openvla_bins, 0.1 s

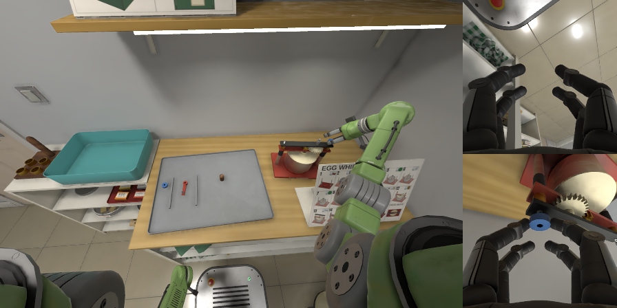R 468 -78 759, -25 18 95, -89 36 -30, 24, tips 19 -19 147, 18 21 147, -18 14 145, -18 -16 145. L -261 682 828, -23 70 67, -45 53 -71, 40, tips 18 28 147, 18 -28 147, -18 -28 147, -18 28 147. Base. Camera 1619, 0 -64 -77

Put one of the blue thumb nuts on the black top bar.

128 129 130 128 128 128 18 128 128 128 128 128 128 128 128 128 128 128 128 128 128 128 128 128 128 80 128 128 128 128 128 128 128 128 128 128 128 128 128 128 128
